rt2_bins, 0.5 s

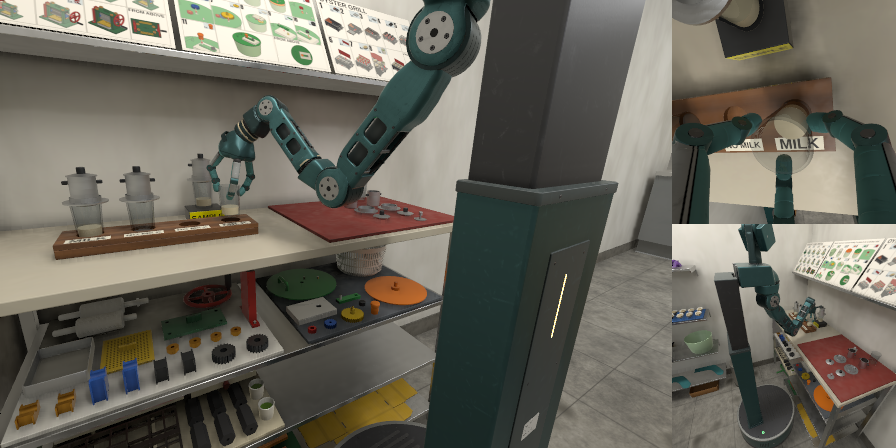R 544 254 113, 17 19 -97, -65 -72 -25, 51, tips 0 -34 152, 30 17 152, -29 17 152. Base. Camera -342 496 266, 80 -54 -26, -55 -84 3

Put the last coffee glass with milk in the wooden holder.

0 128 128 113 128 128 128 192 128 123 130 137 133 132 120 133 132 128 128 128
